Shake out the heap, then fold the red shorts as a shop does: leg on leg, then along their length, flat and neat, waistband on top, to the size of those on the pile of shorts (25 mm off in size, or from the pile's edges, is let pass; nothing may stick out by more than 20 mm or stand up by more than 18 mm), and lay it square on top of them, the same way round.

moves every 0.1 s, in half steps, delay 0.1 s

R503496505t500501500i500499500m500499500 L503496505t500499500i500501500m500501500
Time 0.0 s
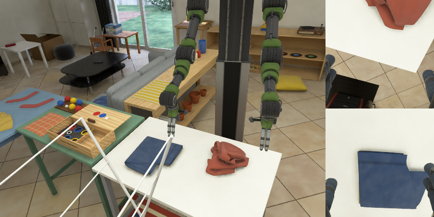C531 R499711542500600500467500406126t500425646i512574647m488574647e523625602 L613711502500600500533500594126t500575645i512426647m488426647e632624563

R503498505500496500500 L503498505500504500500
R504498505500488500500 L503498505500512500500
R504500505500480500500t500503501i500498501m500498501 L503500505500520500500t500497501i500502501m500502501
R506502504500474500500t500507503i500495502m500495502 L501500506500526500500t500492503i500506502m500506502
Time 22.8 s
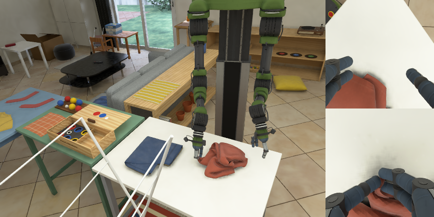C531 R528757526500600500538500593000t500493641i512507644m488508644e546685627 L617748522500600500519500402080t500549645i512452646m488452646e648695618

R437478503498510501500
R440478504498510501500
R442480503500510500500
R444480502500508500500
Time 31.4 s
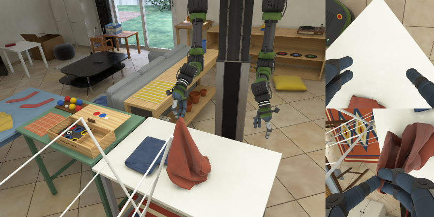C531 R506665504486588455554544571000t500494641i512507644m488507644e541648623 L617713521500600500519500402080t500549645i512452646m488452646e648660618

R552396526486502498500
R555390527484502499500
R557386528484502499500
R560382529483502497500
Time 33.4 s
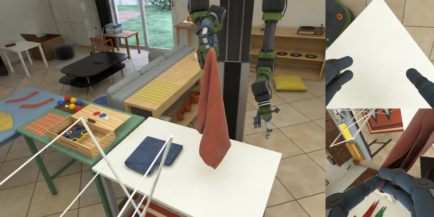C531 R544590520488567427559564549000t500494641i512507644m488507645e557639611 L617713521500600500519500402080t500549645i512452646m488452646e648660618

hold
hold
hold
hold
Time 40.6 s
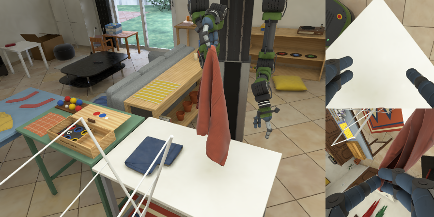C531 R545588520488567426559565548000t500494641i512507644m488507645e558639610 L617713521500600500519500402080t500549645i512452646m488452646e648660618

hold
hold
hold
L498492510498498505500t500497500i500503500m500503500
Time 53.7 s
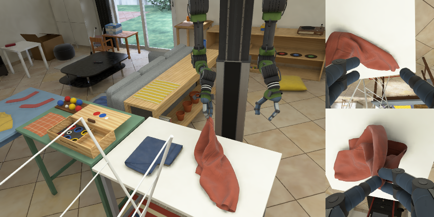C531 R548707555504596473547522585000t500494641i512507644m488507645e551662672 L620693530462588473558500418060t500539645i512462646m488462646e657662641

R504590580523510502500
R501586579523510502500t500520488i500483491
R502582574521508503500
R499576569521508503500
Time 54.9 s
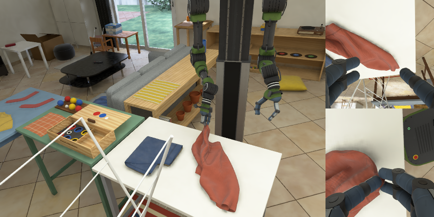C531 R549738582500600500557500582000t500494641i512507644m488507645e550661680 L620693530462588473558500418060t500539645i512462646m488462646e657662640

hold
R501500502
hold
hold
R501488497497500499500 L501502506
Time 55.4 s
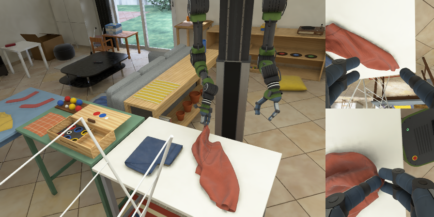C531 R549738582500600501557499582000t500494641i512507644m488507645e550661680 L620693530462588473558500418060t500539645i512462646m488462646e657662640

R502476495496500500500 L500504509500502500500
R503460488493498499500 L500506513500504500500
R505446482491498500500 L500508518500506500500
R508434474491496500500 L501512522499508498500
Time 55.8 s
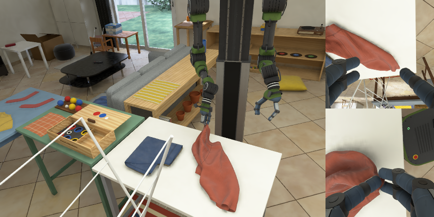C531 R549736581500600499557501582000t500494641i512507644m488507645e550661680 L620694531461588473557500418060t500539645i512462646m488462646e657662641

R510422469489496501500 L501516526501510497500
R513412461487496500500 L502518528501512497500
R514406454485496500500 L501520530502512499500
R515402447484496499500 L502522532502514499500
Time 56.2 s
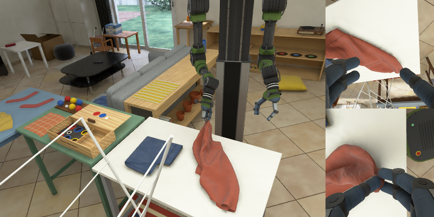C531 R550725577500600494555505583000t500494641i512507644m488507645e550661680 L620696534461589476553500415060t500539645i512462646m488462646e658661644

R517402441482496500500 L501524535500514500500
R519402436482496500500 L501524535499514498500
R521404431479496499500 L502524537499514498500
R522406428479496499500 L502524537501514497500
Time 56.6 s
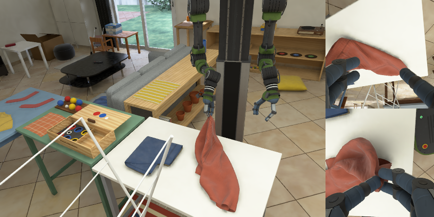C531 R553708566500599484553514584000t500494641i512507644m488507645e550662675 L621700540460589479546500411060t500539645i512462646m488462646e659660650

R523408421477496498500 L502524537501514497500
R524412418477496498500 L502526537501514497500
R525416416477496498500 L501524535501514497500
R525422416477498498500 L501524535502514499500
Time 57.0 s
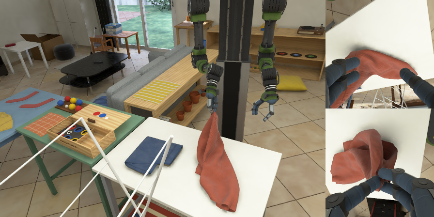C531 R556696555501596474552522583000t500494641i512507644m488507645e551662668 L621704545460590482540500408060t500539645i512462646m488462646e660660653

R526428415477498498500 L500522533500514500500
R525436417479498497500 L501520530500512500500
R523442421481498498500 L501520530499512498500
R522450428484498499500 L501516526501510497500
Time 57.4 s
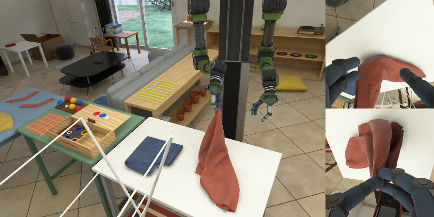C531 R559685541503593463551531580000t500494641i512507644m488507645e553661659 L621708550459590486533500406060t500539645i512462646m488462646e661659657

R519456436486498498500 L500514524501510497500
R516466449488498497500 L500510520500508500500
R512474459490498498500 L499508516500506500500
R508484474493500499500 L499506512
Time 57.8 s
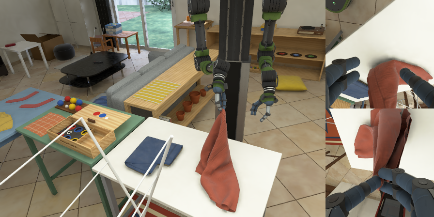C531 R563677529505589455550537578000t500494641i512507644m488507645e555659649 L621710553459591488528500404060t500539645i512462646m488462646e662658661

R503490488496500500500 L499502507
R501494497
hold
hold
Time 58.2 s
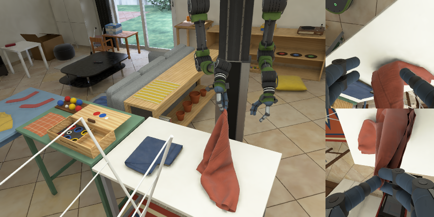C531 R563676527505588453550538578000t500494641i512507644m488507645e555659648 L621711554459591489527500404060t500539645i512462646m488462646e662658661

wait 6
L501500502
Re501506497 L501506502e499506498
R499496503e500512496 L501512502e499514498
Re501520493 L499520503e499524498
Re501528488 L499528503e499532498
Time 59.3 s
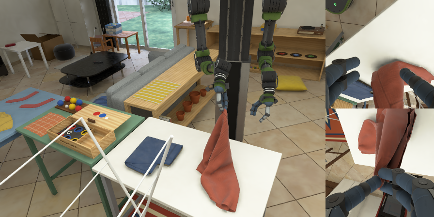C531 R563676527505588453550538577000t500494641i512507644m488507645e555660648 L621712554459591489527500404060t500539645i512462646m488462646e662659661

Re502534486 L499536503e499538498
Re503540483 L499542503e499546498
Re504544480 L499548503e499550498
Re505548478 L501552502e499554498
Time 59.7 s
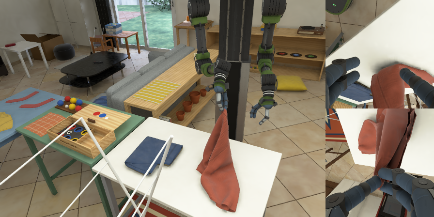C531 R563676527505588453550538577000t500494641i512507644m488507645e555666645 L621718554459591489527500404060t500539645i512462646m488462646e662666661

Re504550476 L501556502e499556498
Re506550475 L501558502e499558498
Re505550473 L499558503e499558498
Re505548473 L499556503e499558498
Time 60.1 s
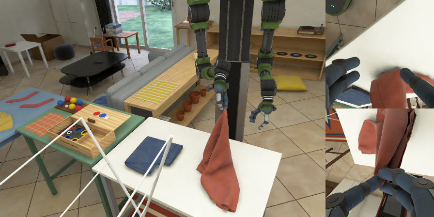C531 R563676527505588453550539577000t500494641i512507644m488507645e556673642 L621727554459591489527500404060t500539645i512462646m488462646e662674661

Re504548471 L499554503e500558500
Re505544473 L499550503e500554500
Re505538473 L501544502e499550498
Re505532478 L501538502e499542498
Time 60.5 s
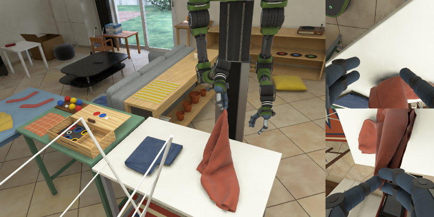C531 R563676527505588453550539577000t500494641i512507644m488507645e557680638 L621735554459591489527500404060t500539645i512462646m488462646e662683661

R502498504e503526483 L501530502e499534498
Re503520488 L499524503e499526498
hold
hold
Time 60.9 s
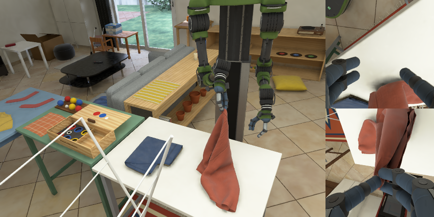C531 R563676527505588453550538577000t500494641i512507644m488507645e557684636 L621740554459591489527500404060t500539645i512462646m488462646e662687661

R499498503
hold
hold
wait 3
L489500505498504496500t500499500i500501500m500501500
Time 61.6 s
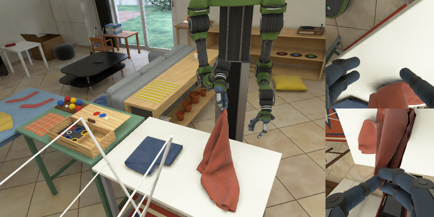C531 R563676527505588453550538577000t500494641i512507644m488507645e557684635 L621741554459591489527500404060t500539645i512462646m488462646e662688661

L477500507497508493500t500495500i500504500m500504500
L462500509495512489500t500498500i500502500m500502500
L451502509493514486500t500493500i500505500m500505500
L443502511492518484500t500500501i500500501m500500501
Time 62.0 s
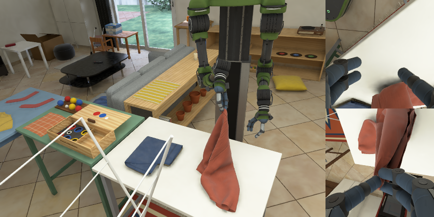C531 R563676527505588453550538577000t500494641i512507644m488507645e557684635 L618741555462592489523498403055t500536645i512465646m488465646e663688660

L435502513491520480500t500500501i500501500m500501500
L427504514490522478500t500501500
L421504515489526476500t500499500
L416504515488528475500i500501500m500501500
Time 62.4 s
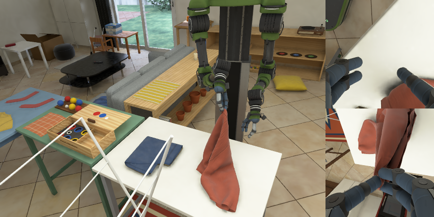C531 R563676527505588453550538577000t500494641i512507644m488507645e557684635 L606742557472595487510490401052t500535646i512466646m488466646e667689654

L414506514487530473500
L411506513486530471500t500495499i500503500m500503500
L408506512486532469500t500498500i500502500
L408506512486532469500t500494499i500504500m500504500
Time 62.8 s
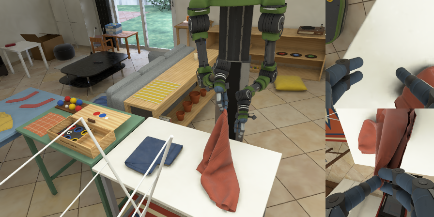C531 R563676527505588453550538577000t500494641i512507644m488507645e557684635 L593743558485598484492483402046t500531645i512468647m488468647e665691645

L408508510485532467500t500500501i500501500m500501500
L409508509483532468500t500501500i500501500m500501500
L411510508482534466500t500501500i500501500m500501500
L413510508482534466500
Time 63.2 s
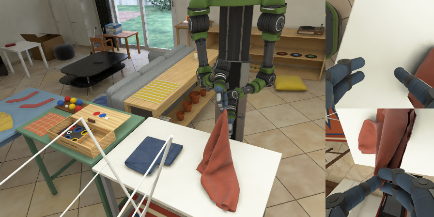C531 R563676527505588453550538577000t500494641i512507644m488507645e557684635 L580745559499597477472477407044t500531645i512470647m488470647e657692636

L415510507484532466500
L418512503484532466500t500496499i500503499m500503499
L420512500485532467500t500498500i500502500m500502500
L423512496483532468500t500494499i500505499m500505499
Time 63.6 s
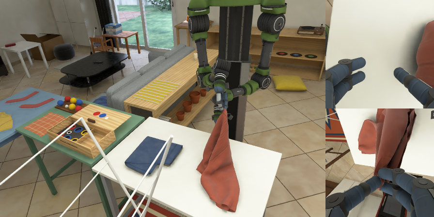C531 R563676527505588453550538577000t500494641i512507644m488507645e557684635 L567747560512594467452477416040t500529645i512472646m488472646e646691631

L427514494484530470500t500499501i500502501m500501501
L431514488486528471500t500495499i500504499m500504499
L435516484488526470500t500501501i500499501m500499501
L439518478489522472500i500500501m500500501
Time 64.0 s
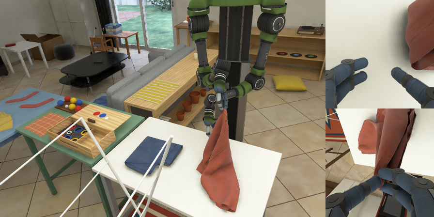C531 R563676527505588453550538577000t500494641i512507644m488507645e557684635 L558749558520589458438479425033t500525645i512475646m488475646e638690628

L441520472490520474500t500501500i500499500m500499500
L448520469491518476500i500501500m500501500
L453520471493516479500t500499500
L461518474494514483500t500495499i500504499m500504499
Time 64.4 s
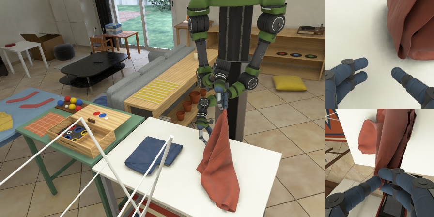C531 R563676527505588453550538577000t500494641i512507644m488507645e557684635 L548752553529582450426486434035t500526645i512474647m488474647e622685622

L467514478496512486500t500499500i500502500m500502500
L480508485498508490500t500495499i500505499m500505499
Lt500502501i500499501m500500501
Lt500502501
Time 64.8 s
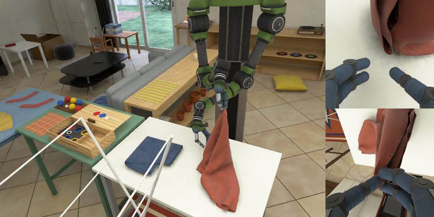C531 R563676527505588453550538577000t500494641i512507644m488507645e557684636 L544754550532579447422490438028t500522645i512478646m488478646e615682620

hold
Li500499500m500499500
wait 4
L502498499
hold
hold
L505502496
L507504492498496501500
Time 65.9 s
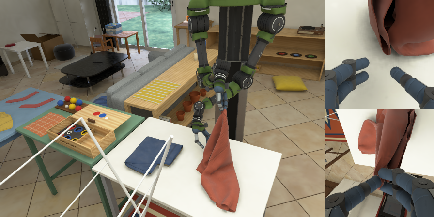C531 R563676527505588453550538577000t500494641i512507644m488507645e557684636 L544754549532579447422490438032t500525646i512476647m488476647e615682619

L512506488498494501500
L514506482498492501500
L518508481500492500500
L518508478500492500500
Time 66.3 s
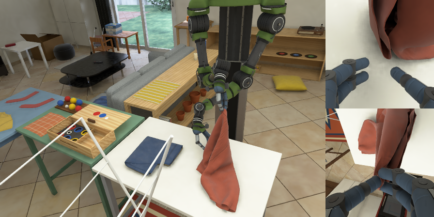C531 R563676527505588453550538577000t500494641i512507644m488507645e557684636 L545755547533579448424489436032t500525646i512476647m488476647e615681619

L520506477
L522504476500496500500
L521502475
L522502476
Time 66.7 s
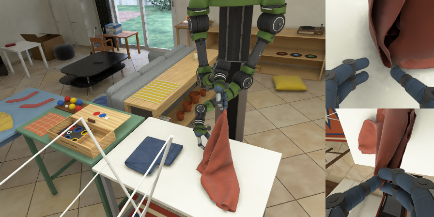C531 R563676527505588453550538577000t500494641i512507644m488507645e557684636 L548756543535579449426489433032t500525646i512476647m488476647e615681616

L522500476
L526500479
L527498483
L526498490
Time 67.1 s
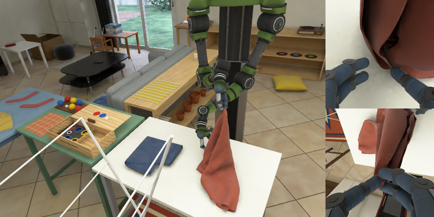C531 R563676527505588453550538577000t500494641i512507644m488507645e557684636 L552757539535579449426489433032t500525646i512476647m488476647e617682616

L524496495
L524496500
hold
hold
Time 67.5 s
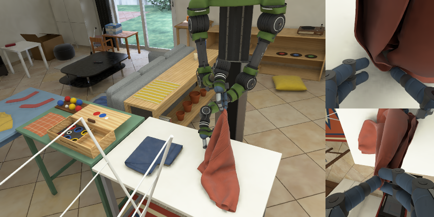C531 R563676527505588453550538577000t500494641i512507644m488507645e557684636 L555757539535579449426489433032t500525646i512476647m488476647e620683616

hold
hold
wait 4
L497500504499500498500t500506500i500494500m500494500
L494500505497500495500t500507500i500493500m500493500
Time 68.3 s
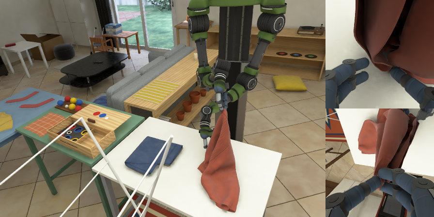C531 R563676527505588453550538577000t500494641i512507644m488507645e557684636 L556757539535579449426489433035t500526646i512475647m488475647e621683617

L490500507494500492500
L486500507492500488500
L486502507493500486500
L485502509493500486500
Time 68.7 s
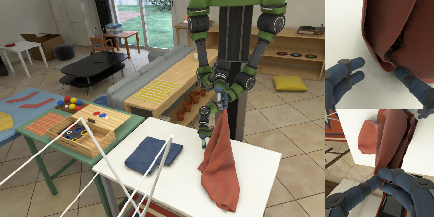C531 R563676527505588453550538577000t500494641i512507644m488507645e557684636 L554757539539575447426491434046t500532646i512469647m488469647e616681616

L485500509493500486500
L488500508492500488500
L492498506
hold
